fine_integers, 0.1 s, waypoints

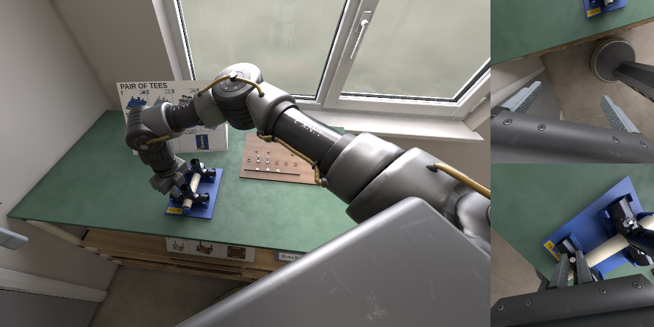R 534 27 76, 0 0 -100, 57 -82 0, 15. L 420 290 334, 0 0 -100, -87 -50 0, 110. Base. Camera 120 -33 654, 57 -27 -77, -43 -90 0
53402,2734,7577,-29962,-9338,10,1481,42046,29027,33365,27195,-15714,63,11000,0,0,0

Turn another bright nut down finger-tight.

53385,2750,7578,-28624,-12857,28,1480,42105,28992,33277,27193,-15817,60,11000,2,0,-1
